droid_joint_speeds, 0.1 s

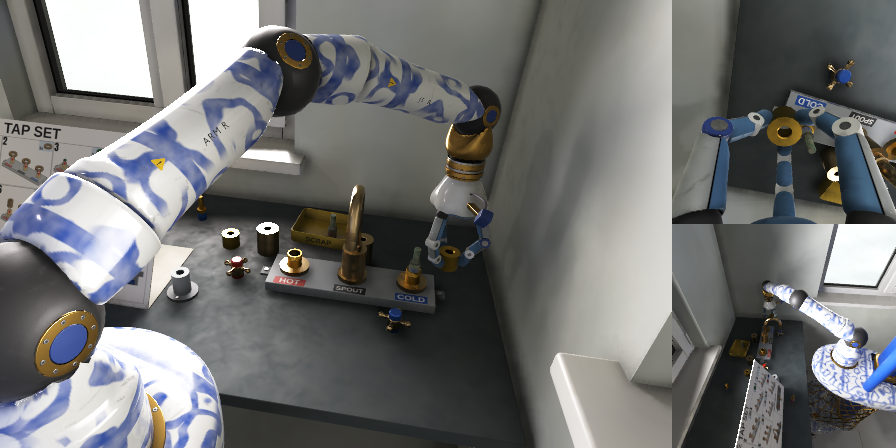R joints 2 65 -47 59 39 74 -134, 604 -244 117, -8 -5 -100, -4 100 -4, 30, tips 0 -23 146, 21 11 146, -18 11 146. Torso joints 560. Base. Camera -78 -299 564, 79 32 -52, 40 -91 6

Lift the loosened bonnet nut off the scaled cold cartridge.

[0.13, 0.18, 0.09, 0.30, 0.15, -0.35, 0.28, 0.90, 0.000, 0.000, 0.000, 0.000, 0.000, 0.000, 0.000, 0.000, 0.000, 0.000, 0.000, 0.000, 0.00]
